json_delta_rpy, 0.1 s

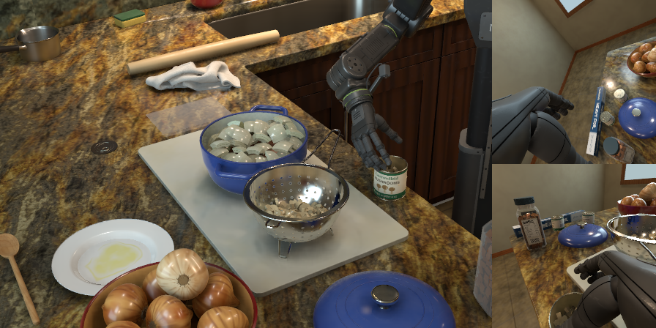R 220 -244 104, 9 70 -71, 99 -13 0, 81, tips 13 -10 103, 18 89 104, 3 90 105, -11 90 102, -24 88 86. L 402 -81 600, 0 0 -100, -100 0 0, 81, tips 13 10 103, 18 -89 104, 3 -90 105, -11 -90 102, -24 -88 86. Camera 1559 -98 890, -81 -28 -52, -30 95 -5

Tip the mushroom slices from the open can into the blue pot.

{"right": {"position": {"x": -0.3, "y": 0.6, "z": -9.1}, "rotation": {"roll": 1.0, "pitch": -0.4, "yaw": -3.2}}}
